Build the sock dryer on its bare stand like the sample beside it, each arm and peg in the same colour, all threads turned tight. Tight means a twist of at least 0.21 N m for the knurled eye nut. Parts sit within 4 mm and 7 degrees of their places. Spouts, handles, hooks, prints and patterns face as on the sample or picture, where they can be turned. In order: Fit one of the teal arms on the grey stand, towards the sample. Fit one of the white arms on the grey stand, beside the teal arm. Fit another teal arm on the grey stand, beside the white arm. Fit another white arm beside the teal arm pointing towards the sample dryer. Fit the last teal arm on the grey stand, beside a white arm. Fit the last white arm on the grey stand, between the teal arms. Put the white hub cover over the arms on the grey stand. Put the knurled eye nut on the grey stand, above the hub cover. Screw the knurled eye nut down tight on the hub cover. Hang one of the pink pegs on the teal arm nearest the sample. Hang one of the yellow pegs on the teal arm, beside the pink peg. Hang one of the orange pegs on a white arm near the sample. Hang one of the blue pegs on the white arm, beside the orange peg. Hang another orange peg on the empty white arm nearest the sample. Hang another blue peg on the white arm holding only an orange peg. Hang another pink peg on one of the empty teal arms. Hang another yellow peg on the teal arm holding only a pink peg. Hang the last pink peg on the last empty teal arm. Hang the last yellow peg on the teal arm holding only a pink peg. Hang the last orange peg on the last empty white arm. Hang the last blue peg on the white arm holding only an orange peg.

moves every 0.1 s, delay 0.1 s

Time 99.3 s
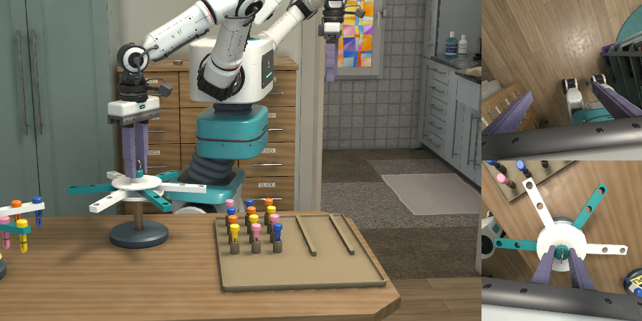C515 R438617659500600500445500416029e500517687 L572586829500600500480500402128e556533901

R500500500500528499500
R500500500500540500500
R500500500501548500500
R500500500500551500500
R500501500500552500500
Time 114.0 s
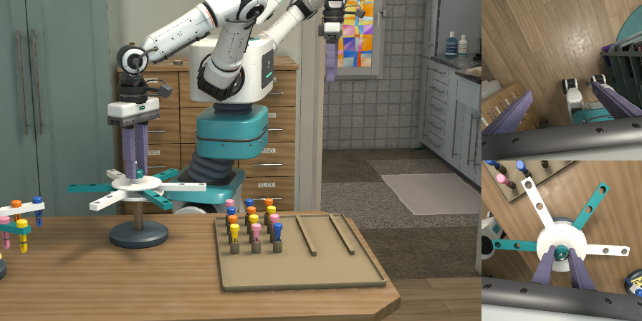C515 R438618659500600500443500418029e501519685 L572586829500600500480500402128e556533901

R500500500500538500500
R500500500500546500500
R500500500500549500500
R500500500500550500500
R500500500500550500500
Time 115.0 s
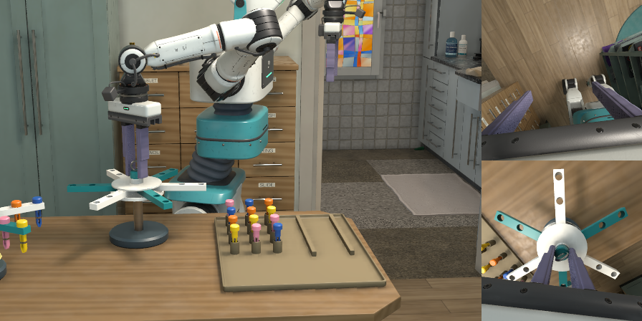C515 R438618659500600500429500570029e510536675 L572586829500600500480500402128e556533901

R500501500500550500500
R500501500500550500500
R500501500499551500500
R500501500499551500500
R500501501500550500500
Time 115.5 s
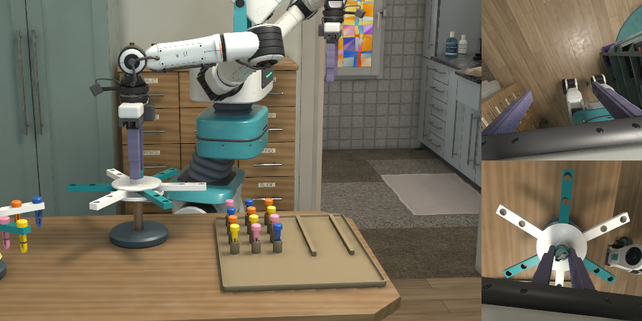C515 R438618659500600500515500599029e512544671 L572586829500600500480500402128e556533901

R500501501500550500500
R500501501500550500500
R500501501500550500500
R500501501500550500500
R500501501500550500500
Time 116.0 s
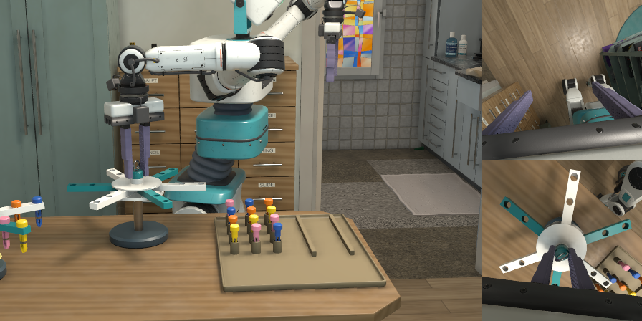C515 R438618659500600500589500546029e513550669 L572586829500600500480500402128e556533901

R500501501500545500500
R500501501500539500500
R500501501500533500500
R500501501500528500500
R500501501500522500500
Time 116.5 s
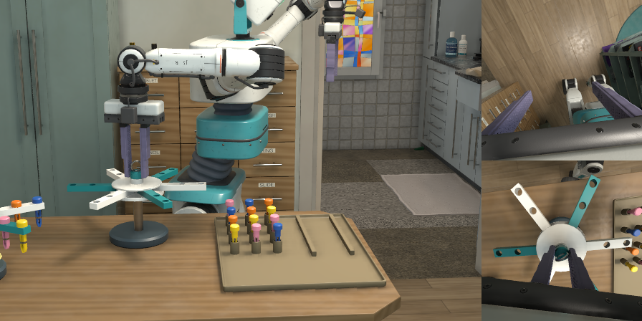C515 R438618659500600500597500474029e513555667 L572586829500600500480500402128e556533901

R500501501501518500500
R500501501501514500500
R500501501500511500500
R500501500500507500500
hold
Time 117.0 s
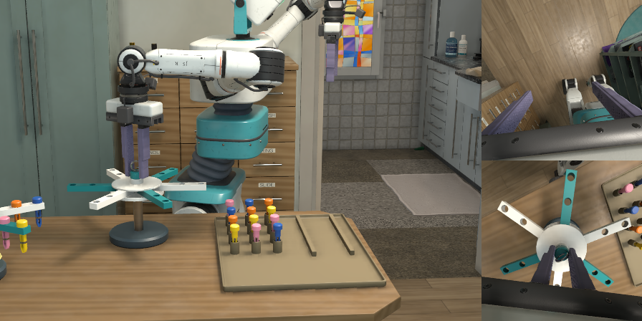C515 R438618659500600500586500449029e513556667 L572586829500600500480500402128e556533901

hold
R500501500500504501500
R500501500500507501500
R500501500500509500500
R499501500500508500500
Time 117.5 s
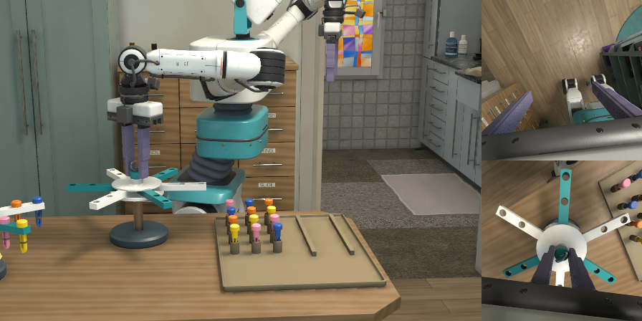C515 R438618660500600500582500443029e513557667 L572586829500600500480500402128e556533901

R499501500500505500500
hold
hold
R499501500500501500511
hold
hold
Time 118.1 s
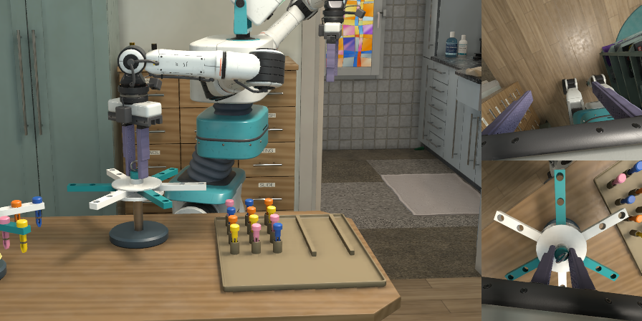C515 R438618660500600500579500438029e513557667 L572586829500600500480500402128e556533901

hold
R500494499
R500485499
R501472500500499500500
R502458501500497500500e498483504
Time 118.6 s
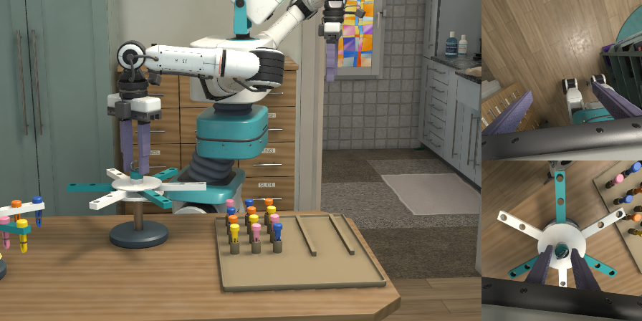C515 R438614659500600500578500438040e512557667 L572586829500600500480500402128e556533901

R507455502500489500500e504463514
R515460505500478500500e513454524
R525471508500468500493e523463529
R535486511501460501500e533478531
R541501513501456501500
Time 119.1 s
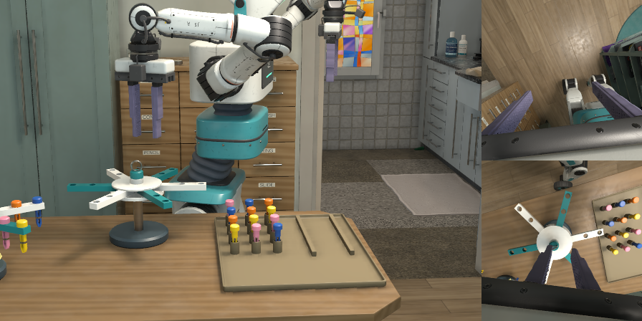C515 R446594662500600500596500472040e517540676 L572586829500600500480500402128e556533901

R543512514501454500500
R542520513501454499500
R540524513501453499500
R538527512500453500500e527495540
R536529511500453500500e522495540
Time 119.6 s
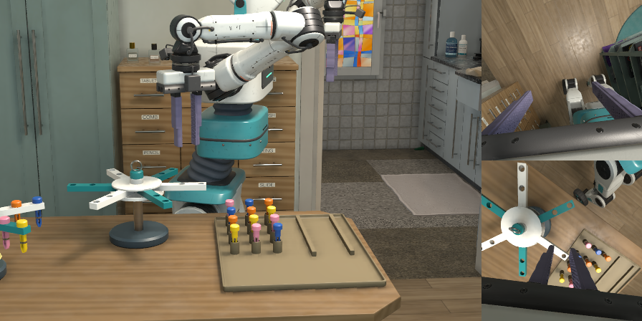C515 R469603669499600500583500556033e538536695 L572586829500600500480500402128e556533901

R534532511500453500500e517497536
R532534510500453499500e513497531
R530536509501456500500e510498526
R526538508501461500500e507501518
R519535506500472499500
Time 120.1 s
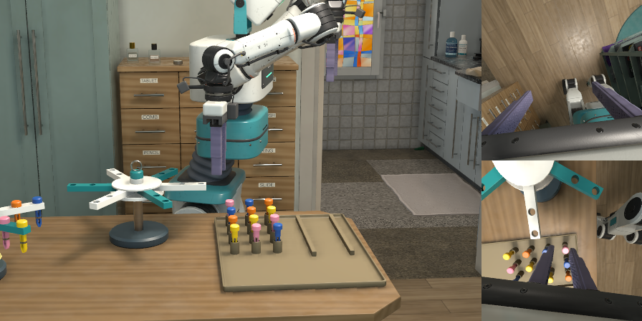C515 R487622675499600500512500599033e547535714 L572586829500600500479500402128e556533901

R511527504499485499500
R504516502
R501506500500499500500
hold
hold
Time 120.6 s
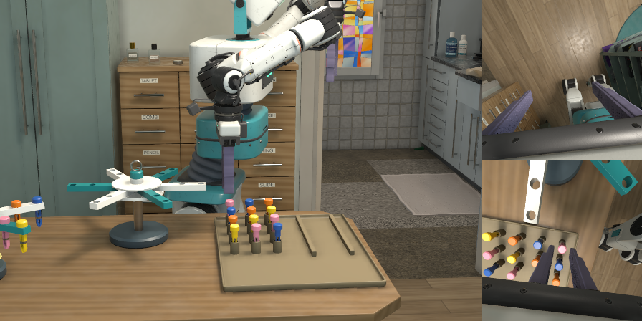C515 R491632676500600500491500600033e549537716 L572586829500600500480500402128e556533901

R500500500
R501504501
R502511502500502500500
R502515502
R502517501
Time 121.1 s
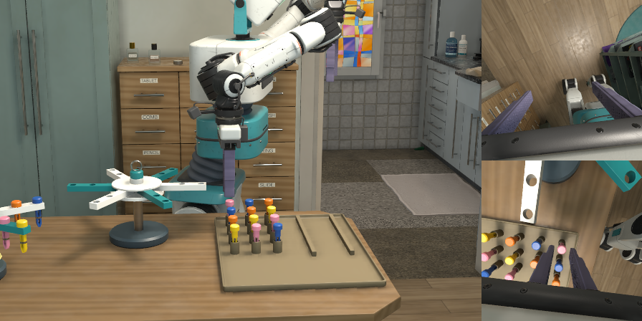C515 R491635677500600500493500600033e549538715 L572586829500600500480500402128e556533901

R501515501500501500500
R500510500
R500505500500500500467
hold
hold
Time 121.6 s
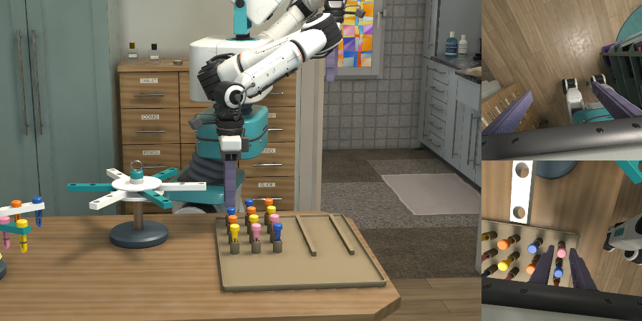C515 R492641677500600500493500600033e550541712 L572586829500600500480500402128e556533901

hold
hold
hold
R500495500
R500485500
R498471500
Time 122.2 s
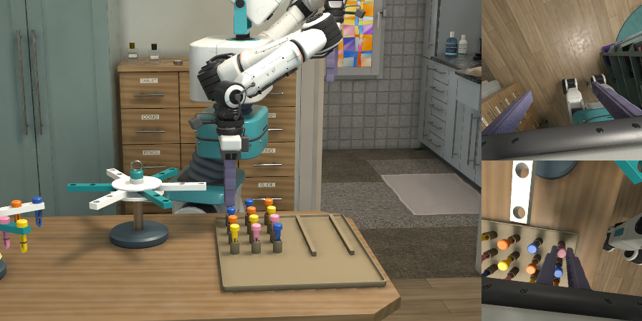C515 R492640677500600500493500600019e550540713 L572586829500600500480500402128e556533901

R496457499
R487449497500501500500e490478510
R476448494e483475497
R465453492e477475484
R456459490501502500500e471477475
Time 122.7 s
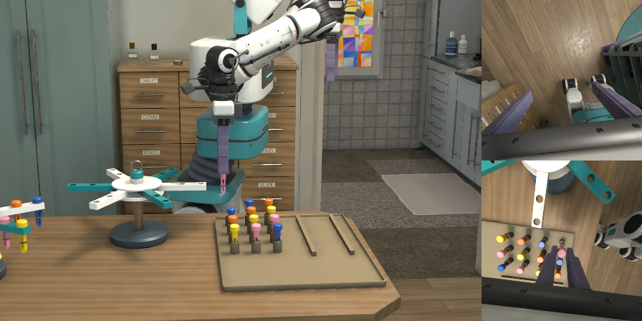C515 R486617676500600499494501600019e545530718 L572586829500600500480500402128e556533901

R450465489e466478470
R447470488500501501500e462480469
R444476487500501501500e458482469
R442480487500502501500e454485469
R441485487e452489471
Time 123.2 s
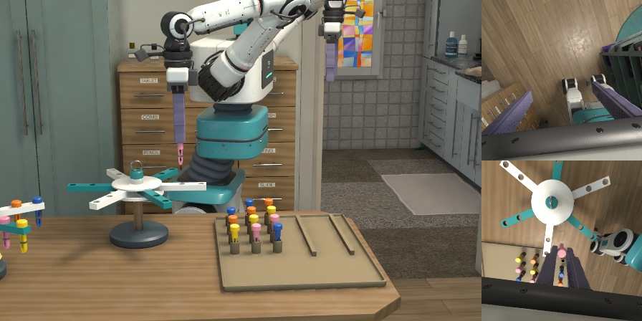C515 R460599670501600500497500600019e526518702 L572586829500600500480500402128e556533901

R441489487500501501500e450492474
R441495486500502501500
R440501486499502501500e448506472
R444511487e456521465
R453521488e465533462
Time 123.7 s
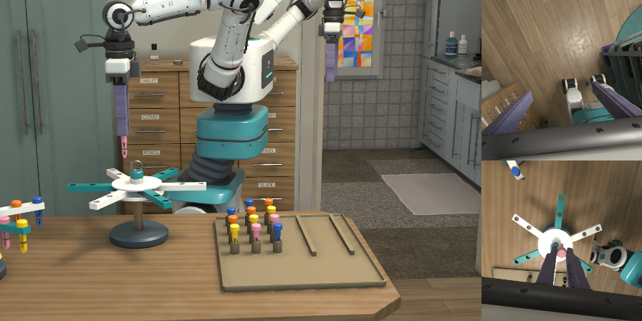C515 R427594663501600500500500600019e497516687 L572586829500600500480500402128e556533901

R467525491e477535468
R483524495e489528477
R493516498499501501500e497518487
R498507500
R500502500500500500500
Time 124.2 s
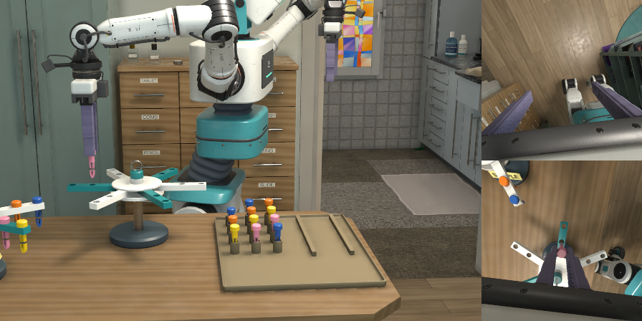C515 R412605659500600500501500600019e486530673 L572586829500600500480500402128e556533901

hold
hold
R500505500
R500509499e500509494
R499513499e501515490
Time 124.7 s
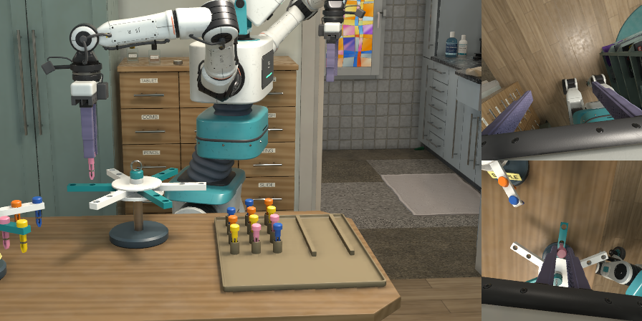C515 R412606659500600500501500600019e486531672 L572586829500600500480500402128e556533901

R499517499e500512492
R500521500e499508496
R500523500
R500522500
R500519500
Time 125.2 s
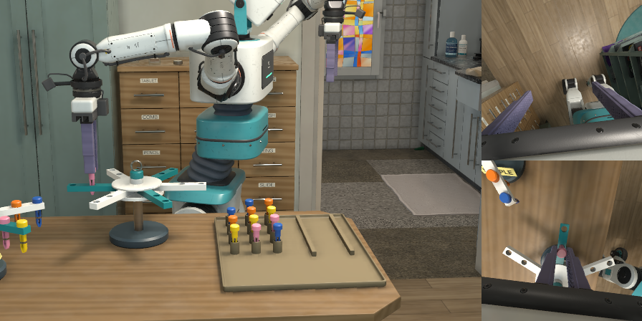C515 R412616659500600500501500600019e485537669 L572586829500600500480500402128e556533901

R500513500
R500507500500499500514
R500503500
hold
hold
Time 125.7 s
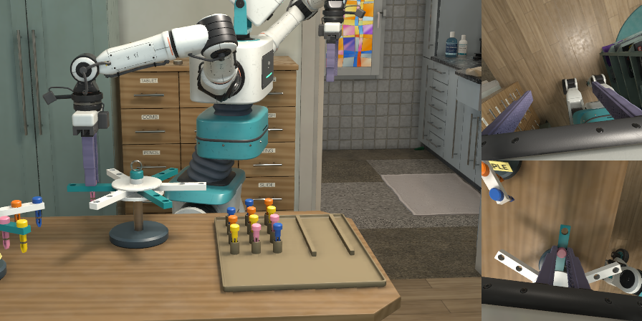C515 R412623659500600500500500600019e485538668 L572586829500600500480500402128e556533901

hold
hold
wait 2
R500490500
R501478500
R505465498
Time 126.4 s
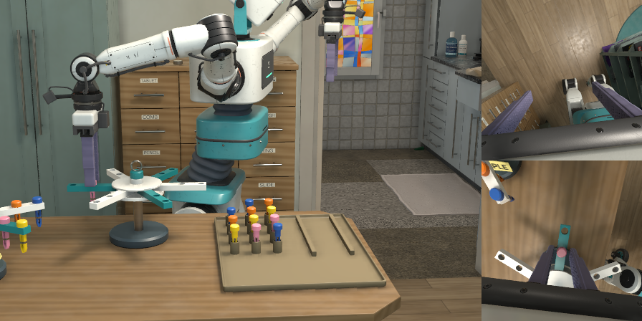C515 R412621659500600500500500600033e485538668 L572586829500600500480500402128e556533901

R512457496
R525461492
R537471489500499500500
R548485485
R554498482500499500500
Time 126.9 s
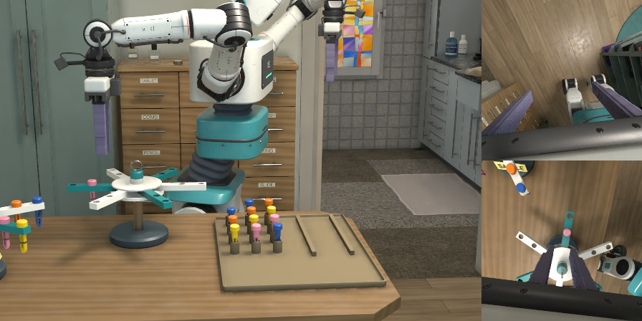C515 R422602656500600499499501600033e496532673 L572586829500600500480500402128e556533901

R557508481500498499500
R556515482
R554520482500499499500
R553523482
R553525483500498499500
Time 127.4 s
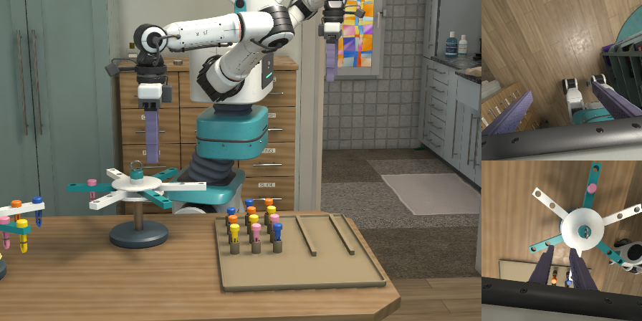C515 R452607646499600500497500600033e519535680 L572586829500600500480500402128e556533901

R552526483
R551528484500499499500
R549530484500499500500
R546530485
R542528486499499499500
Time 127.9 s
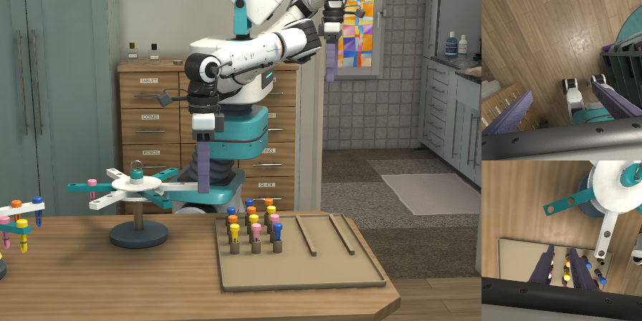C515 R480622637499600500494500600033e535543687 L572586829500600500480500402128e556533901

R531522490
R519515494
R509508497
hold
hold
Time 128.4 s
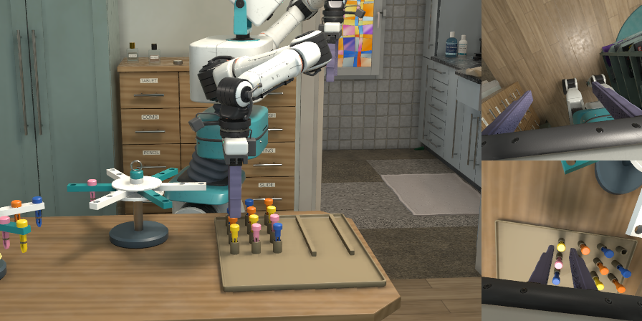C515 R495632632500600500494500600033e541549690 L572586829500600500480500402128e556533901

hold
hold
hold
R499500500
hold
hold
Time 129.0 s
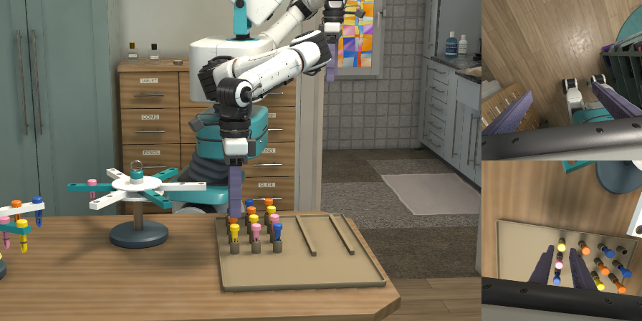C515 R495632632500600499494501600033e541549690 L572586829500600500480500402128e556533901

hold
R500507501
R499514501
R499517500
R500517500
R500513500
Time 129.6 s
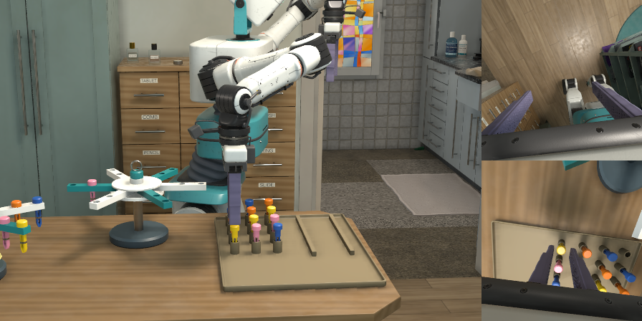C515 R494637632500600499494501600033e541551689 L572586829500600500480500402128e556533901

R500507500500500500467
R500503500
hold
hold
hold
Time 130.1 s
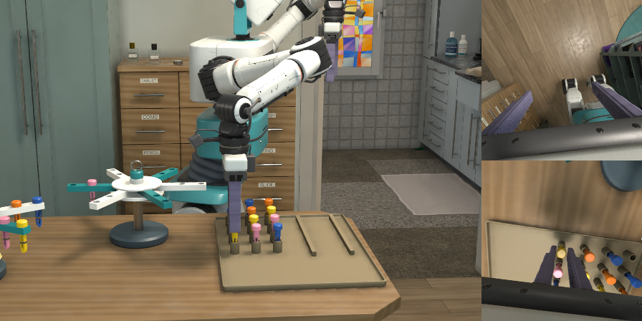C515 R494641632500600499494501600020e541553688 L572586829500600500480500402128e556533901

hold
R500498500
R500490500
R500480500
R498467501e497483505
R493456502e495478505
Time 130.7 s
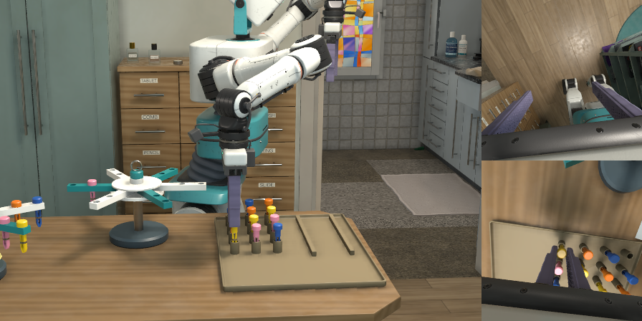C515 R494637632500600499494501600019e541551689 L572586829500600500480500402128e556533901

R481453506e491478502
R469456509e486479497
R459463512501501500500e481481492
R452469513501502500500e477482489
R448476514
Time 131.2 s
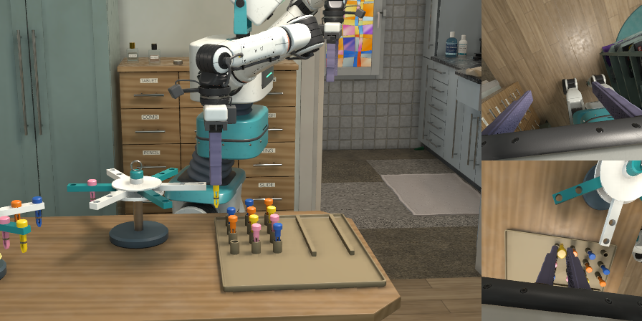C515 R482613636500600499494501600019e535539689 L572586829500600500480500402128e556533901

R447480515500501501500
R446484516500501501500
R445487516500501501500
R444490515500501501500
R444492516500502501500
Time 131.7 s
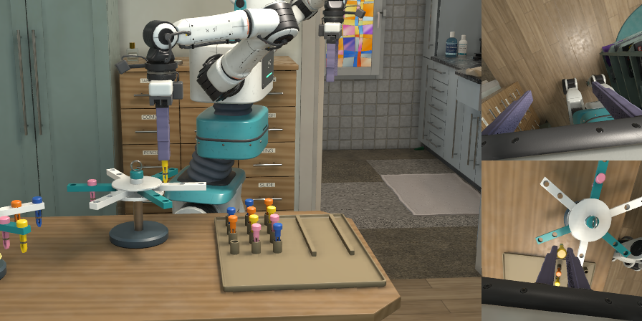C515 R453603644501600499496501600019e518532681 L572586829500600500480500402128e556533901

R444494516
R444496516
R443499516500501501500
R444503516500502501500
R448507515e455517486
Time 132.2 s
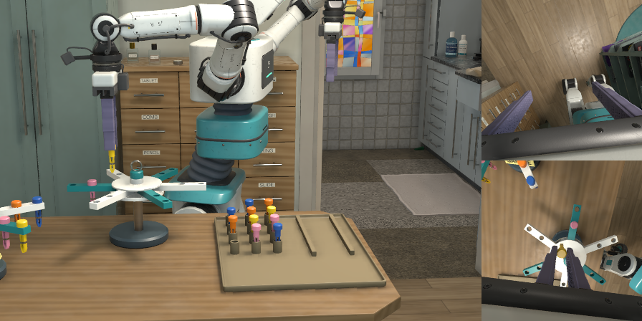C515 R422600653501600499499501600019e494531673 L572586829500600500480500402128e556533901

R453510513500501501500e460530483
R467512508e472531485
R482512504e484524490
R493507502e494512495
Re498504498
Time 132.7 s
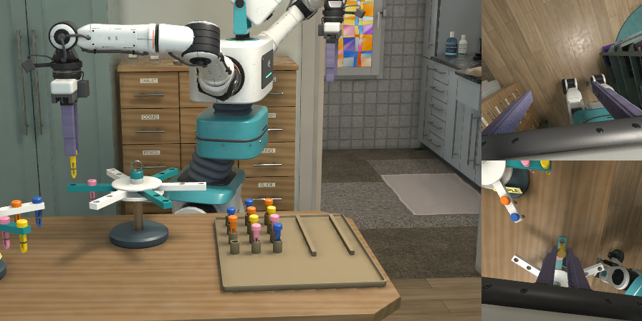C515 R401605659500600500500500600019e476543666 L572586829500600500480500402128e556533901

hold
R500500500
hold
R500504499
R500509499
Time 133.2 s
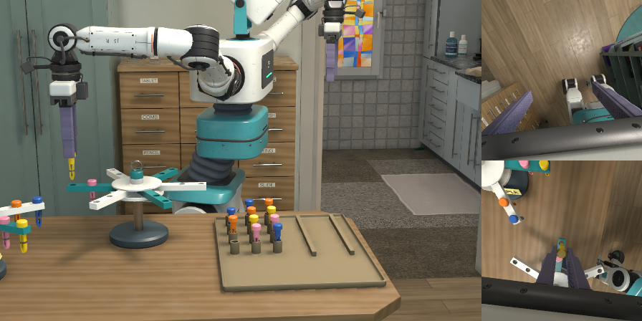C515 R401606659500600500500500600019e475544666 L572586829500600500480500402128e556533901

R500514500e499511496
R500517500500499500500e500516494
R500520500e500513495
R500522500
R500522500
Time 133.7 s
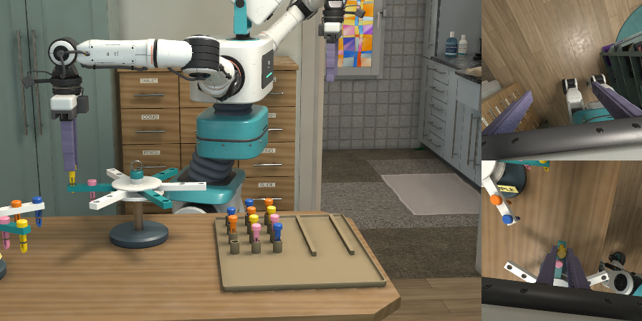C515 R401615659500600500499500600019e476549664 L572586829500600500479500402128e556533901

R500519499
R500513500
R500508500500500500514
hold
R500501500
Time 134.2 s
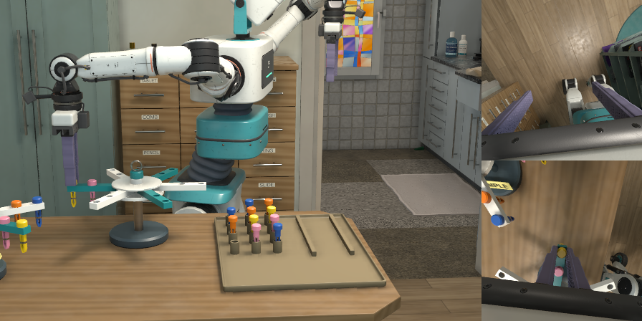C515 R401623659500600500499500600019e476551663 L572586829500600500480500402128e556533901

hold
hold
hold
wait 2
R500491500
R502481500
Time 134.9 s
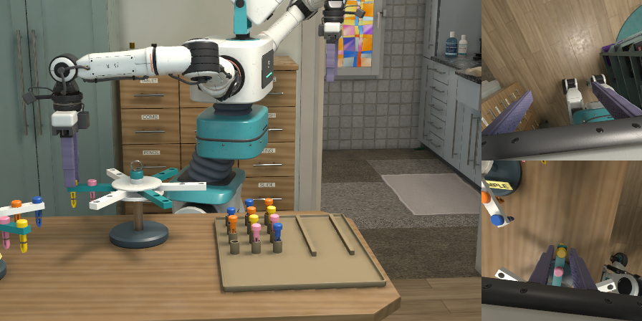C515 R401622659500600500499500600033e476551663 L572586829500600500480500402128e556533901

R510472499
R520467497
R534469495
R547475494
R554483494500499500500
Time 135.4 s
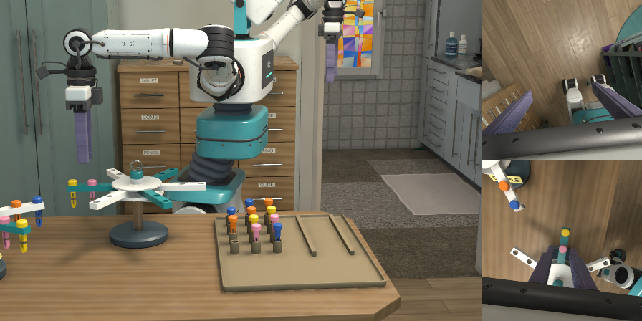C515 R412607657500600499499501600033e484544665 L572586829500600500480500402128e556533901

R556489493
R557494493501499499500
R557498493501498499500
R557502493
R558505493500499499500
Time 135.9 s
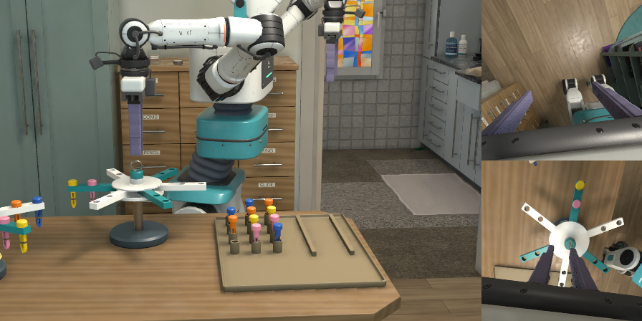C515 R442603653499600500497500600033e512538674 L572586829500600500480500402128e556533901

R557509493
R556512493500499499500
R554516493500499499500
R553520493500499499500
R550526493500499499500
